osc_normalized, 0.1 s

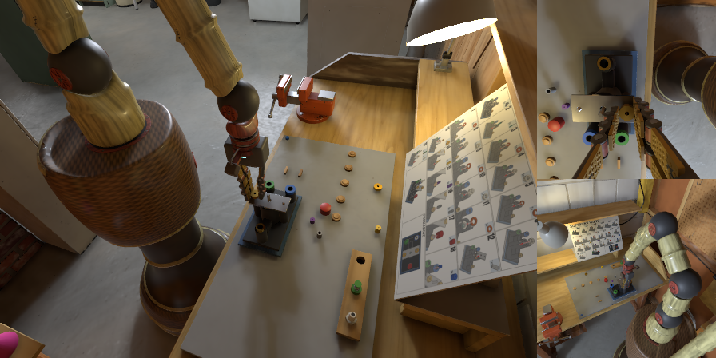R 335 -276 920, 0 0 -100, -80 60 0, 22. Base. Camera 244 -775 1522, 17 65 -74, 94 -34 -8

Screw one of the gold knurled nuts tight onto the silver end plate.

[0.000, 0.000, 0.000, 0.000, 0.001, -0.311, 0.80, 0.000, 0.000, 0.000]
